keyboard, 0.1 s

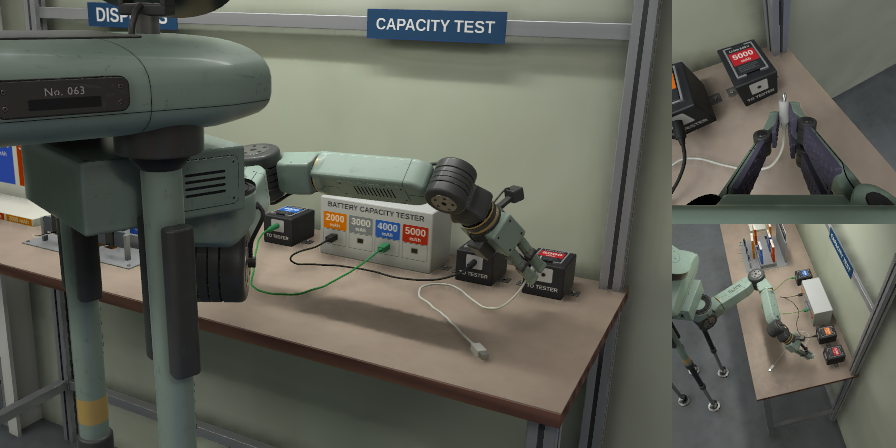R 346 439 1249, 65 67 35, 50 -3 -86, 11. Base. Camera 1375, 1 28 96, 100 -2 0

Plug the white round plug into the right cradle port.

> d1 f1 w2 k2 q1 j1 x11
